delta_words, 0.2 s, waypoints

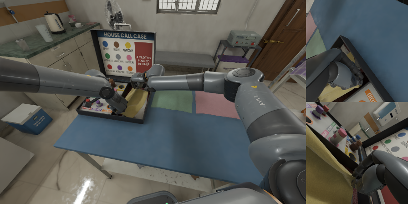R -109 467 591, -16 94 30, -88 -27 40, 0, tips 17 40 122, 24 55 125, 6 52 123, -14 43 56. L -194 471 386, -35 89 28, -91 -39 11, 0, tips 16 -40 124, 24 -48 124, 6 -50 126, -14 -43 56. Base. Head -11 46. Camera 519, 0 72 70, 100 0 0

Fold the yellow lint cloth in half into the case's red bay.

R right 6 down 3 near 1 tipaway 0t501511496i499492497m500495497r500499501 L down 1 near 1 tipleft 2t503481493i499509496m500510494r500500500 B500500500
